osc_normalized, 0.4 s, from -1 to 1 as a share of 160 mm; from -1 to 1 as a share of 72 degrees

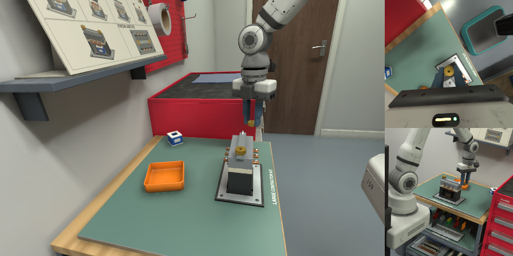R 454 -131 960, -1 1 -100, -91 42 1, 23. Base. Camera 429 458 1199, 31 -86 -40, -95 -31 -7

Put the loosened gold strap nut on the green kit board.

[-0.122, -0.244, -0.349, -0.008, 0.001, -0.546, 0.76, 0.000, 0.000, 0.000]
